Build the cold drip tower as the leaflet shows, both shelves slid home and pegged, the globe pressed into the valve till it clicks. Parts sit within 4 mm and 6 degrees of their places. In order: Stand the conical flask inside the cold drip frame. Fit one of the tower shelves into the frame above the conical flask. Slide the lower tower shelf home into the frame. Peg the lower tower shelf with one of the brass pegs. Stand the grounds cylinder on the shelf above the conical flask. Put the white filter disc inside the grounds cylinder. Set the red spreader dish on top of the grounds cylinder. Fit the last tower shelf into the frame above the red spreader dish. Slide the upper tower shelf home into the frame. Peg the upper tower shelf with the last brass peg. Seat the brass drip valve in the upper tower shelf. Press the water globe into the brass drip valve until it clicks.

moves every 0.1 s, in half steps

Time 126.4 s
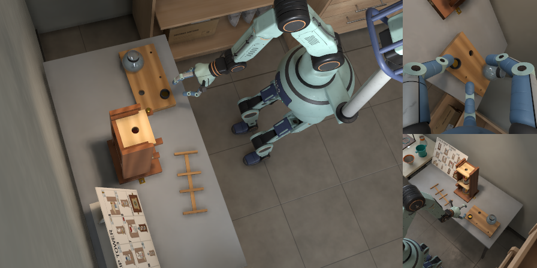C569 R544938449428568486450464579060t500462647i533519646m467519646e614812458

R488594530
R491586528
R495568524
R498538513
hold
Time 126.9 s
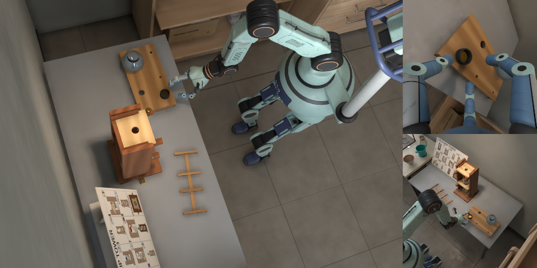C569 R542958455428568485450464579060t500462647i533519646m467519646e598828462

hold
hold
R479518496
R457538490
R456542488
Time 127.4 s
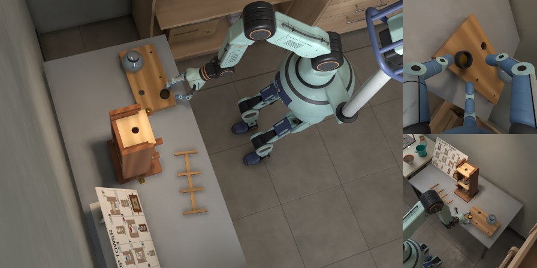C569 R537962454428568486450464579060t500462647i533519646m467519646e595833461

R462534490
R470528492
R474524495
R485514497
hold
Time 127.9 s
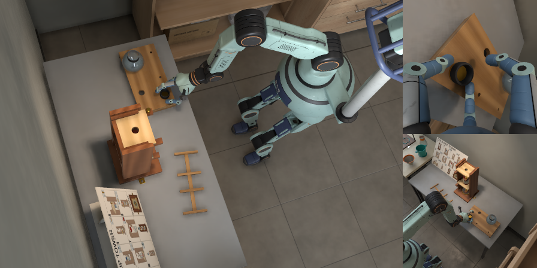C569 R529969452428568486450464579060t500462647i533519646m467519646e591841460

R500500500
Rt500506500i495497500m505497500
Rt500513500i490494500m510494500
Rt500513500i490494500m510494500
Rt500512500i490494500m501500500
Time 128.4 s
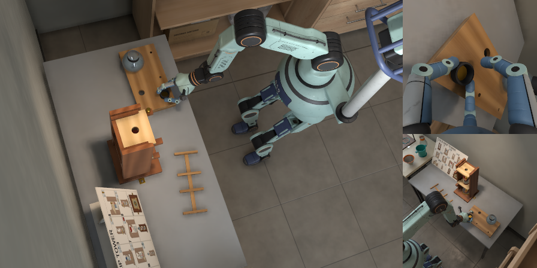C569 R530969452428568486450464579043t500471648i524514646m473517648e591841460

Rt500503498i499499499m504497498
Rt500505497i496498498m510492496
Rt500508495i492496495m517488493
Rt500510496i491495496
Rt500513496i492496497m514488494
